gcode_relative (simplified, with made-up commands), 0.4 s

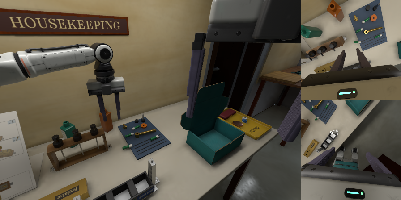R 373 -11 392, 0 0 -100, 0 -100 0, 128. L 492 383 207, 0 0 -100, 66 -75 0, 46. Base. Camera 153 40 518, 80 38 -45, 43 -90 0

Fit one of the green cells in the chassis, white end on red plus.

T2 G91 G1 X8.0 Y-6.5 Z-37.0 A-3.9 B-3.5 C-2.3 S66.0
